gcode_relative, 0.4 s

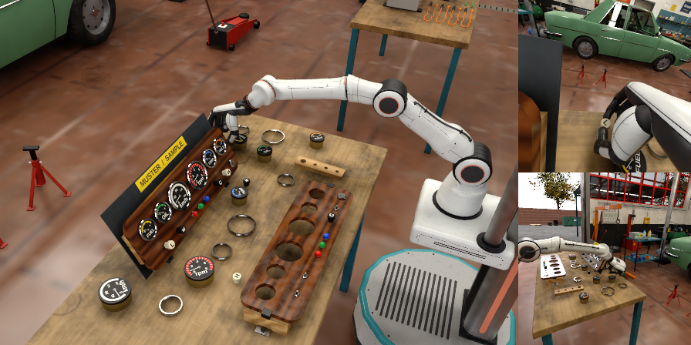R 935 135 31, 12 35 -93, 94 -34 0, 7, tips 25 45 154, 25 84 157, 9 62 91, -14 58 81, -31 58 73. Base. Camera 227 1493 1114, 29 -73 -62, -92 -39 3

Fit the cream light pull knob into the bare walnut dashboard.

G91 G1 X-81.8 Y14.2 Z33.1 A0.0 B-0.2 C6.4 S0.0
M100 (middle) 0.0 1.8 -1.0
M100 (ring) -0.5 2.8 -2.4
